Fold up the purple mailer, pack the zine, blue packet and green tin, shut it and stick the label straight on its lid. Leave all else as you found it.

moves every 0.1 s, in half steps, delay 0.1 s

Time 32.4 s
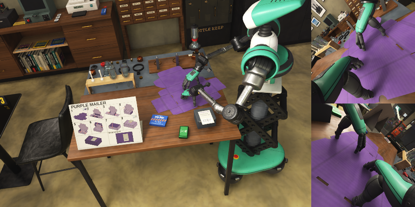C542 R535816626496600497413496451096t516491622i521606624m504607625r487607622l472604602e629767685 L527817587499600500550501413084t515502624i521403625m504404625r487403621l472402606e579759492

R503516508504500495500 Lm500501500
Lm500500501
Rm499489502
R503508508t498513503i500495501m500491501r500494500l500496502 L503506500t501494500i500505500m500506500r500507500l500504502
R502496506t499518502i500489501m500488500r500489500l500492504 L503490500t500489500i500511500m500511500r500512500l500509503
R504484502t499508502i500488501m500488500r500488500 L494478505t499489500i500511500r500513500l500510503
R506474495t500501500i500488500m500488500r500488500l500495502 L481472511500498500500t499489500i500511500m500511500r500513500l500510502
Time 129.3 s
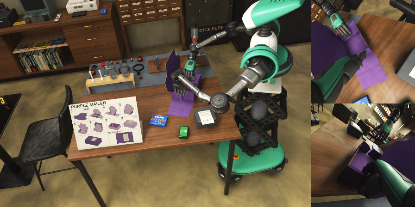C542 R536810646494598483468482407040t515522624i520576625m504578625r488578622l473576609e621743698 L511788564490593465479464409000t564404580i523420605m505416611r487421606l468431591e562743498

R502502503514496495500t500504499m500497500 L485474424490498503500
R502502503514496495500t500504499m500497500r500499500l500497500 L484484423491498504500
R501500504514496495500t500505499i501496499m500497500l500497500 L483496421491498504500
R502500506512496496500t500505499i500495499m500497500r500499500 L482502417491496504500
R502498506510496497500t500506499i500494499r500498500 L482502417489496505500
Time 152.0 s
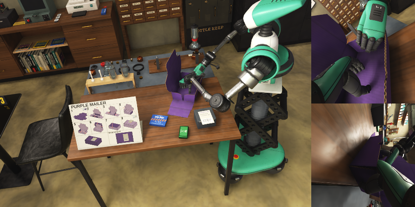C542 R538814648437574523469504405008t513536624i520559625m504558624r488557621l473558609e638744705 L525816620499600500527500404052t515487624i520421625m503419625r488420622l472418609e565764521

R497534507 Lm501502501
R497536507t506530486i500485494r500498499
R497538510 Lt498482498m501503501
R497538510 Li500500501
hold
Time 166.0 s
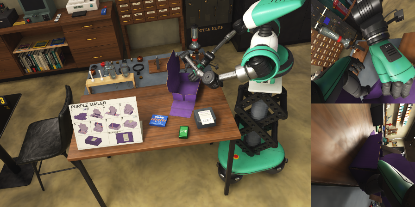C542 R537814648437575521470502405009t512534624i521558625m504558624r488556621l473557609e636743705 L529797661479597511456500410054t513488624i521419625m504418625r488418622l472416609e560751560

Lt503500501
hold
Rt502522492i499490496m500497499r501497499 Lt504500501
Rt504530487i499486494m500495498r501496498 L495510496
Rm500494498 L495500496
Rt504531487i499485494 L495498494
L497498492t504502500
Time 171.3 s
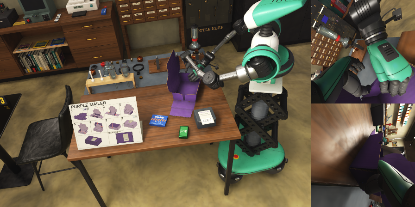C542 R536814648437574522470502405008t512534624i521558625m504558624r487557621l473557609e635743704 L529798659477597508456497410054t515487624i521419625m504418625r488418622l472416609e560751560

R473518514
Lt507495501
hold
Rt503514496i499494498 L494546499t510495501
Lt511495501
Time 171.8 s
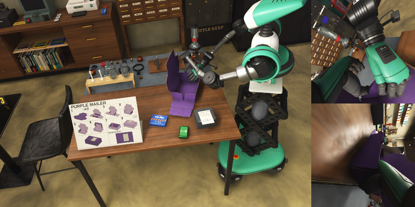C542 R535814648436574522470502405009t514535624i522558625m504558624r487557621l473557609e634743704 L529798659477597509456498410054t511487624i521419625m504418625r488418622l472416609e560751560

R484520512 Lt512495501
R484524512t502514496 L492546499t513494501
R484530512
R484536512 Lt514494501
R485538513 Lt515494500
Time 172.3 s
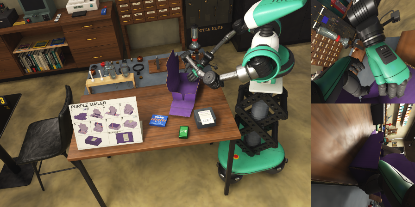C542 R535814648436574522470502405009t514534624i521558625m504558624r488557621l473557609e634743704 L529798659476597509456498410054t511488624i521419625m504418625r488418622l472416609e560751560

R485540513
R486542515 Lt516494500
L493548497t516493501
R486542515 Lt517493501
Lt518493501
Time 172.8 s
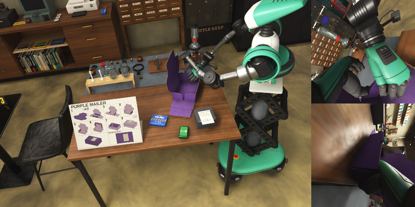C542 R535815648437575522470502405009t513533625i521557624m504558624r488556621l473557609e633743704 L529798659476597509456498410055t512488624i521419625m504418625r488418622l472416609e560751560

hold
Lt519492500
Lt519492500
Lt520492500
Lt520492500
L493546497t512497500i500502500m500502500r500502500l500502500
L491528494t505493500i500503500m500501500r500506500l500506500
L488506487t504492500i500504500m500502500
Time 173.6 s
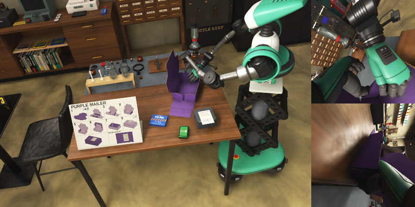C542 R534815648438575522470502405009t513533625i521557624m504558624r488556621l473557609e633743704 L529798659476597509456497410053t512488624i521420625m504419625r488419622l472418609e560751560

L475488476507496490500t504494500m500501500
L464472464507494490500t504503501i500499500r500497500l500497500
L460472445504494492500
R489538515 L464484430501494494500t500504500
L474506420499480491500
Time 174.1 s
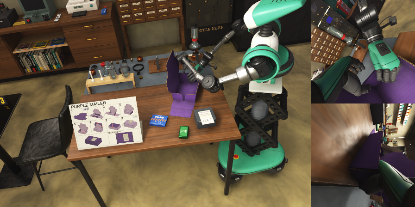C542 R534815648438575521470502405009t513533625i521556624m504558624r488556621l473557609e633743704 L523792649481598511459503409049t516485625i521421625m504420625r488421622l472419609e557752551

L483518418497464485500
L488528418497454482500
L490528421498450480500e513516412
L496532429498446480500e517514421
L500538441495444479500
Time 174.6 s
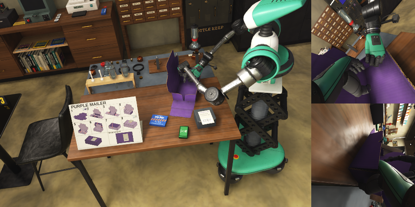C542 R534815648438575521470502405009t513533625i521556624m504558624r488556621l473557609e633743704 L521796626491599505494505400050t516486624i521421625m504420625r488420622l472419609e559757529

L503546456496446481500
L505556469497454482500
L505570487499472488500
L502580503
L503574510
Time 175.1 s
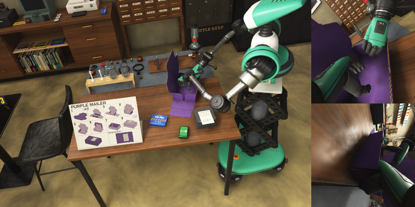C542 R534815648438575521470502405009t513533625i521556624m504558624r488556621l473557609e633743704 L524810617503600502532501405050t516486624i521421625m504420625r488420622l472419609e565762518

L501556509
L499532506
hold
hold
R491540514 Lt501497501
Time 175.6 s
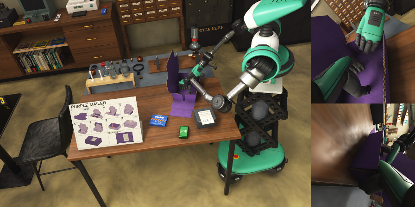C542 R534815648438575522470502405009t513533625i521556624m504558624r488556621l473557609e633743704 L525816618502600502531501405052t514487624i521421625m504420625r488420622l472419609e567765520

hold
L497530500
L496536501t501496501
L497540500
L497542500t501495501
L498544497t501495500i500502500m500501500
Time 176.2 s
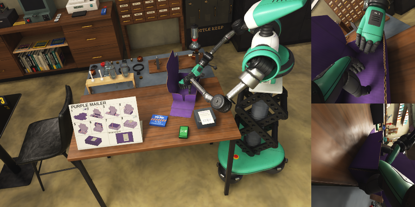C542 R534815648438575522470502405009t513533625i521556624m504558624r488556621l473557609e632743704 L525816619502600501532500405053t515488624i521421625m504421625r488420622l472419609e567765521

L498544497t501491500i500504500m500502500
Lt501486499i500506499m500503500
hold
Lt501488499i500501500m500502500
Lt501491499i500498500
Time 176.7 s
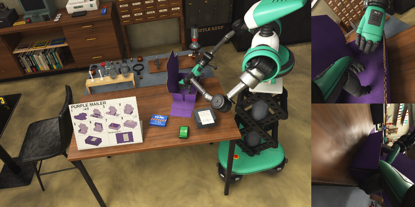C542 R534815648438575522470502405009t513533625i521556624m504558624r488556621l473557609e632743704 L525816619502600501531500405049t515488624i521427625m504421625r488420622l472419609e567765521

Lt501493500i500497500m500501500
Lt500494500i500497500
R491508504499500498500t504519494i500495499 Lt500495501m500500501
R494516509500500500500t505528489i500490496m501496498r500497499 Li500498501
R495524511502498506500t506532486i499486494m501494497
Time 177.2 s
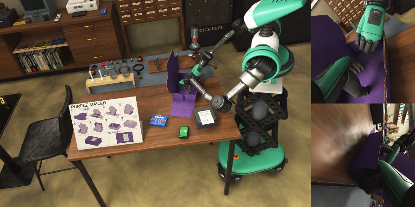C542 R534815648439577522469503405009t513534625i521557625m504558625r487557622l473557609e632743704 L525817619503600501531500405052t515490624i521423625m504423624r488420622l472419609e567765521

R500520510 Lt500490500i500501500m500499501
R500516510 Lt500489500
R498514511i500487495r501496498 Lt500490500i500501500
R501512514 Lt500491500
R500512517 Lt500492500i500499500
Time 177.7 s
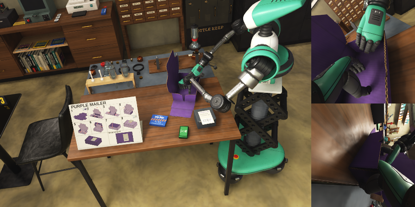C542 R534815648439576523469504405006t513536624i520556624m505557624r487557621l473557609e633743704 L525817619503600501531500405052t515490624i521424625m504423624r488420622l472419609e567765521

R501512519
R502510520 Lt500493501i500498500m499499501
R502510520 Lt500494501
R502510520t505528487i500484494m500492497l500499500 Lt499493500i500499500
R502510523 Lt499491500i500501500
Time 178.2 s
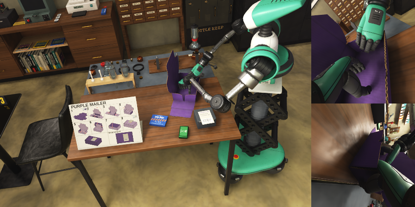C542 R534815649439576524469505405004t514538624i521557625m505558624r488558622l473557609e634743704 L524817619503600501531500405052t516489624i521422625m504422625r488420622l472419609e567765521

Lt499491500i500502500m500501500
hold
Lt499494500m500501500
Lt498495501i500499500m500501501
Rt503528487i497484493l501498500 Lt498496501
Lm500500501
Lt498497500i500499500
R500516517 Li500499500
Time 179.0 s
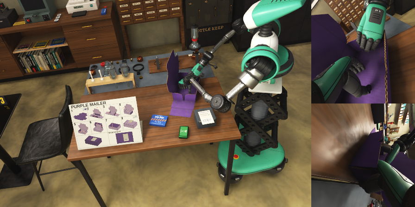C542 R535814650439575523469504405004t514538624i521557625m505557625r488557622l473556610e634742705 L525817619503600501532500405050t517487624i521423625m504421625r488420622l472419609e567765521

R500522517
R500528517 Lt498496501
R500534517t505530486i499486494m500494497r500497499l500498499
R501538519 Lt498495501
R501540519 Li500501500
R501542519 Lm500501500
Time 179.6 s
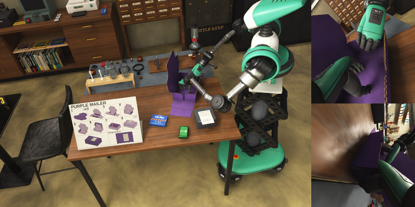C542 R535815650439576523469504405004t513537624i520556625m504557624r487557621l472556609e634742704 L525817619502600502532501405050t517487623i521422625m504421625r488420622l472419609e567765521

R501544519
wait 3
Rt505526488i500489495m500496498
Rt505523490i500490496l501499500
Rt505521492i500491497m500497499
R500546520t504520492i500492497m500498499
Rt504519493i500493497r500498500l500499500
hold
R501544519t504518494i500494498
Rm500498500
Rt504517494r501497499
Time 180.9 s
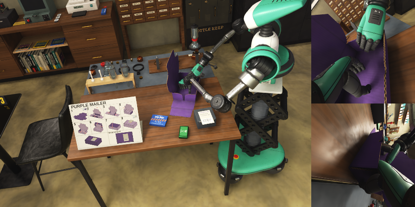C542 R535815649439576523469504405005t513536624i520555624m504557624r487556622l472555609e633742704 L525817619502600501532500405050t517486624i521423625m504420624r488420622l472419609e567765521

R500546520
hold
Ri500495498r500498499
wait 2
L496496501502500499500t499497501i500499500
L496480498t499499501i500498500m500500501r500499500l500499500
L490450500t499503500i500496500m500499500r500498500l500498500
R502544520 L490430500503502500500t499504500m500498500
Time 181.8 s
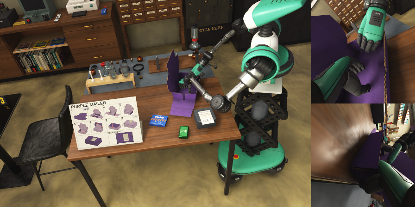C542 R535815649439576522470503405005t513536624i520555624m504556624r487556621l472555609e634742705 L525814618503600501532500405047t516484624i521422625m504421625r488420622l472418609e566765520

R501542519 L488424514502516506500m500498500
L485438528501534512500
L485454545500548517500
L488466558500556520500
L492476575500558520500
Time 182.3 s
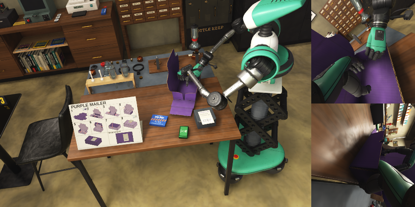C542 R535815649438576521470502405005t513536624i520555624m504556624r487556621l472555609e634741705 L522798623495600503511503401054t515488624i521419625m504419625r488418622l472417609e561759523

L496480587501554519500
L498484593501548519500
L500488593502542516500
L510500593500526510500
L520512589
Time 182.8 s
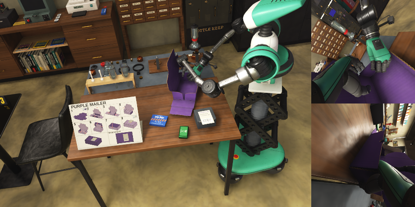C542 R535815649438576521470502405005t513536624i520555624m504556624r487556621l472555609e634741705 L522791646481598510462502407054t515488624i521419625m504419625r488418622l472417609e557751549

L519522570
L509526547
L500520524
hold
hold
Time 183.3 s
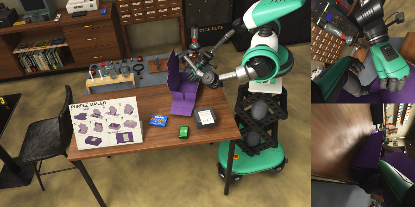C542 R535815649438576521470502405005t513536624i520555624m504556624r487556621l472555609e633741705 L526795659480597509461501408054t515488624i521419625m504419625r488418622l472417609e559751559

hold
hold
hold
L492506506
L490508507
hold
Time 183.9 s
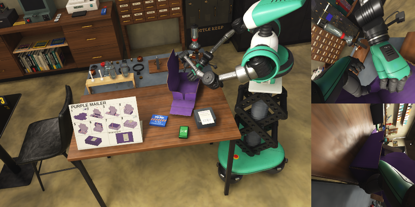C542 R535815649438576521470502405005t513536624i520555624m504556624r487556621l472555609e633741705 L526795659480597510461501408054t515488624i521419625m504419625r488418622l472417609e559751559

hold
hold
L503506508
L508508511
L508508511
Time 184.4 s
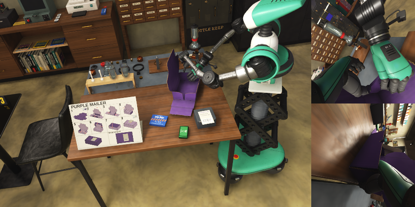C542 R535815649438576521470502405005t513536624i520555624m504556624r487556621l472555609e633741705 L526796660480597510461501408054t515488624i521419625m504419625r488418622l472417609e560751560

L503508508
L501510504
L498514504
L495516503
L495518503
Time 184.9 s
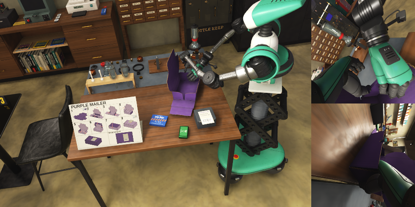C542 R535815649438576521470502405005t513536624i520555624m504556624r487556621l472555609e633741705 L527797661480597510461501408054t515488624i521419625m504419625r488418622l472417609e560751561

hold
hold
Lt501499500
L494516502
hold
L494522502t502499501
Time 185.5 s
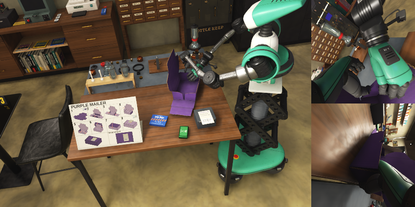C542 R535815649438576521470502405005t513536624i520555624m504556624r487556621l472555609e633741705 L528798661479597509461500408054t514488624i521419625m504419625r488418622l472417609e561751561

L494528502
L494532502
L491538501t503498501
L491542501
L490544500t504497501
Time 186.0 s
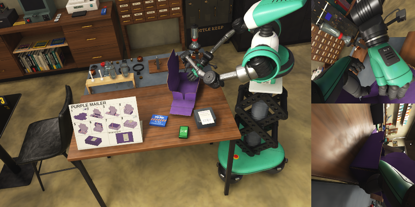C542 R535815650438576521470502405005t513536624i520556624m504556625r487556621l472555609e633741705 L528798661478597509461500408056t513489624i521419625m504419625r488418622l472417609e561751561

L490544500t505497501
L490544500t506496501
R500544517 L490544500t506495501
L489544498t507495501
Lt507494501
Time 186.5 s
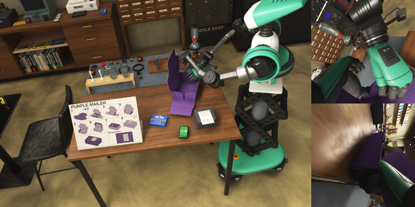C542 R535815649438575521470502405005t512536624i520555624m504556625r487556621l472555609e633742705 L528798661477597508462498408056t512490624i521419625m504419625r488418622l472417609e561751562

L490544500t508494501
L490544500t508494501
Lt509493501
R500542517t503513496i500496499m500499499r500499500 L490540500
R503534518502498503500t501504499i500499500 L491518494t510492501
R506526515501498504500t500499500i500501500m500501500r500501500l500501500 L491492487
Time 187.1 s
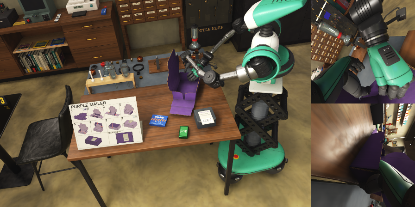C542 R535815650438575521470502405005t512536624i520556624m504557624r487556622l472555609e633742705 L528798661477597507462498408055t513489624i521419625m504419625r488418622l472417609e561751562

R506522515501498504500t500499500i500501500m500501500r500501500l500502500 L485470469
R506520515t500498500i500502500m500502500r500502500l500503500 L483454446
R505516514t500498500i500503500m500503500r500503500l500503500 L483460418498496497500t496504500
R504516509t501493500i501507501m500506501r500508500l500507500 L482480400489494498500t493505499
R503514508t502489500i501516501m500511501r501508499l499514500 L480494394486492498500t494505499
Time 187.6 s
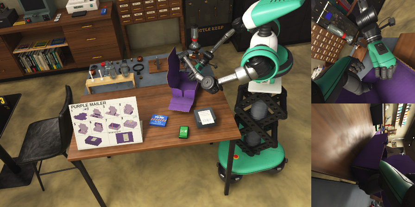C542 R535815651437575520471501404013t512532624i519559624m504561625r487560622l472559609e635740706 L524790644480598505463497407051t518485625i521419625m504419625r488418622l472417609e556752546

R503512508t502489500i502520501m500511500r500512500l499514500 L482496392483490497500
Rt502493500i502520501r500509500l501510500 L483496391483490497500e493490421
Ri503518501l501505500 L482496392483490497500t499501500e496486422
Ri503516502 L481496391483490497500
R503514500i503515502 L481498391483492497500
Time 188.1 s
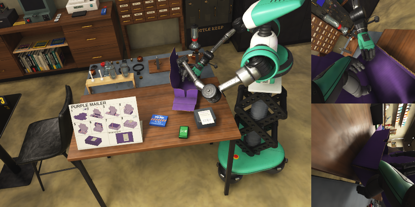C542 R535814651436574520471501404035t515521624i520572623m504572625r487572621l472574609e635740706 L520789619481598492471487405054t515488624i521419625m504419625r488418622l472417609e555751529

Ri503515502 L479498392486492498500
Ri503515502 L479500392486492498500
Ri503515502 L478500390486492498500
Ri503515502 L476498391488494497500
Ri503515502 L477500393489494498500
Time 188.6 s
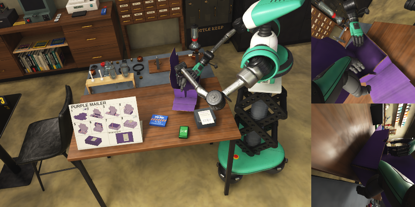C542 R535814651436574520471501404037t515521624i521573624m504572625r487573621l472575609e636741706 L515788589483596479477476406054t515488624i521419625m504419625r488418622l472417609e558748510

L479502392487492499500
L479500392486492498500
Ri503515501 L477498393488494497500
L476500391489494498500e521468450
L476500391487492499500
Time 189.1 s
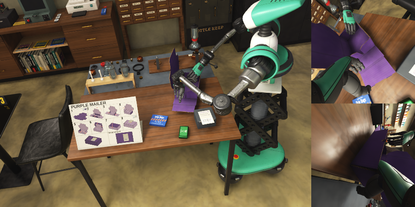C542 R535814651435574520471501404037t515521624i521575625m504572625r487573621l472575609e636741706 L510787561486594469482467407054t515488624i521419625m504419625r488418622l472417609e564742495

L477500393487492499500
L479500395486492498500
L477500393486494498500
Ri503512501 L478500400489494498500
L486500436
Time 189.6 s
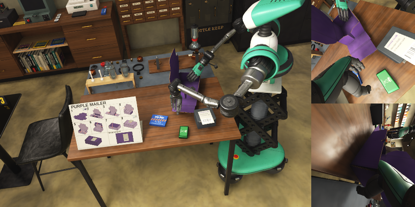C542 R535814651435574520471501404038t515521624i521576626m504572625r487573621l472575609e636741706 L505787532490590458488457411054t515488624i521419625m504419625r488418622l472417609e570735484

L495500476497498500500
Ri503511501
Ri503510500
hold
Ri503509500
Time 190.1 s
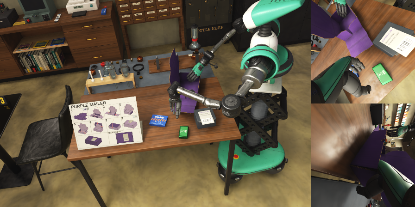C542 R535814651435574520471500404038t515521624i521577626m504572625r487573621l472575609e636741706 L504787526490589456489455411054t515488624i521419625m504419625r488418622l472417609e572734482

L498500501
Ri503508501 L500498500
hold
Ri503507501
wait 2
R502508503t500498500i503509500m500503500r500502500l500502500
R501496504502500496500
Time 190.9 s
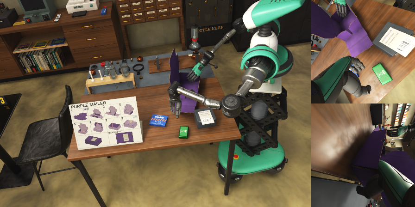C542 R535814651435574520471500404038t515521624i521576626m504572625r487573621l472575609e636741706 L504786526490589456489455411054t515488624i521419625m504419625r488418622l472417609e572733482

R495476503496498484500
R489458505492500469500i501502500e455432505
R483444507487500455500i498493500e454446498
R486444501483500446500i497490500e453468489
R484440499481498440500
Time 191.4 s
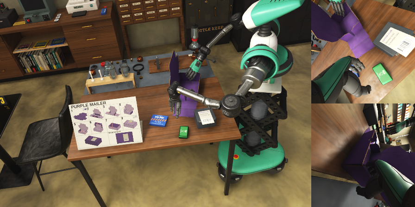C542 R534806652456589515471502404043t515519624i523580626m504575625r487575621l472576609e627730706 L504786526490589456489455411054t515488624i521419625m504419625r488418622l472417609e572733482

R484438499481500440500
R482442486481506447500
R483454470485514459500
R484470447491526477500
R485482427497538492500e476478488
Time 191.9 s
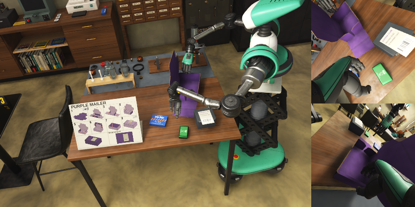C542 R532794649497600502469501405041t515519624i521575626m504575625r487575621l472576609e615727700 L504786526490589456489455411054t515488624i521419625m504419625r488418622l472417609e572733482

R485496417502542499500e475474486
R484502416501544502500e468474479
R484512416501544502500
R484514420500542503500
R489510444498528501500
